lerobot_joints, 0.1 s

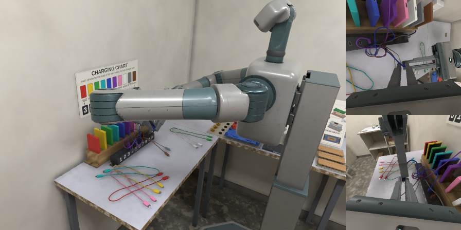R joints 67 38 -87 106 -79 34 -22, 555 34 150, 0 83 -56, 96 -17 -24, 12. L joints 89 41 -104 110 -80 45 -118, 562 57 168, 0 -57 -82, 0 -82 57, 15. Torso joints 767. Base. Camera -51 961 733, 44 -80 -41, -86 -50 6
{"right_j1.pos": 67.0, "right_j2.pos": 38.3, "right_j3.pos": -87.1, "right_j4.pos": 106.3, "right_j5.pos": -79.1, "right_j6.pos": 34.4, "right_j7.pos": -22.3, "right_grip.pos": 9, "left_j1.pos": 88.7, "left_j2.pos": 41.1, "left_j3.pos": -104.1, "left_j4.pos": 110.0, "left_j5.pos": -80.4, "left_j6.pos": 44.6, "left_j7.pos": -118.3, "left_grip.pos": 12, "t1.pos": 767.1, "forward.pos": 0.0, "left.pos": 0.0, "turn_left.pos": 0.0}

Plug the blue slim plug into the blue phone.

{"right_j1.pos": 67.0, "right_j2.pos": 38.3, "right_j3.pos": -87.1, "right_j4.pos": 106.3, "right_j5.pos": -79.1, "right_j6.pos": 34.4, "right_j7.pos": -22.3, "right_grip.pos": 0, "left_j1.pos": 88.7, "left_j2.pos": 41.2, "left_j3.pos": -104.0, "left_j4.pos": 110.1, "left_j5.pos": -80.3, "left_j6.pos": 44.6, "left_j7.pos": -118.4, "left_grip.pos": 0, "t1.pos": 767.1, "forward.pos": 0.1, "left.pos": 0.0, "turn_left.pos": 0.0}
